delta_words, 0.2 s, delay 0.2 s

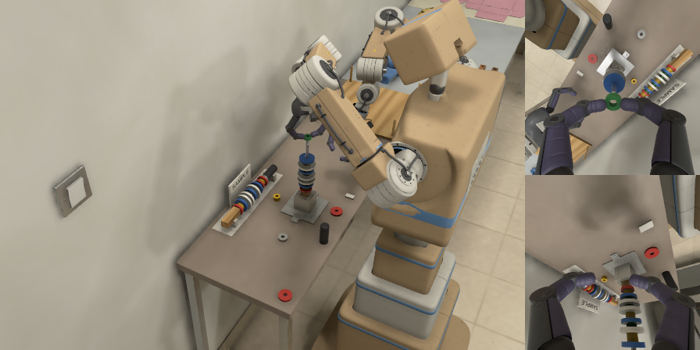R 219 1144 1466, -38 91 -18, 43 0 -90, 45, tips 0 -31 130, 0 30 131. L 115 994 1362, 4 100 0, -98 4 -19, 17, tips 0 18 130, 0 -15 129. Base. Camera 1275, -1 64 77, 100 2 0

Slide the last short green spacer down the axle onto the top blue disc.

R left 1 tipaway 0 open 1t500500500i500501500 L down 42 tipright 1 close 15t500495497i500510495 B500500500
